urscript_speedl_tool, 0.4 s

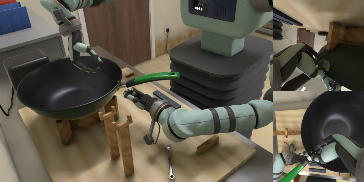R -135 317 617, 83 46 -31, -51 86 -8, 14, tips 13 26 104, 18 53 105, 4 53 105. L -67 406 611, -86 -45 25, -7 -38 -92, 5, tips 15 -27 90, 15 -52 91, 5 -37 63. Base. Camera 1397, -4 56 83, 100 7 0

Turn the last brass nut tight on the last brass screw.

speedl(in_tool([0.000, 0.000, 0.000, 0.00, 0.00, 0.00]), a=5) # right
rq_move(212) # right
set_thumb([0.000, 0.000, 0.000]) # right
set_index([0.000, 0.000, 0.000]) # right
set_middle([0.000, 0.000, 0.000]) # right
speedl(in_tool([0.004, -0.007, 0.030, -0.05, 0.17, -0.56]), a=5) # left
rq_move(239) # left
set_thumb([0.000, 0.000, 0.000]) # left
set_index([0.000, 0.000, 0.000]) # left
set_middle([0.000, 0.000, 0.000]) # left
set_base([0.000, 0.000, 0.000])
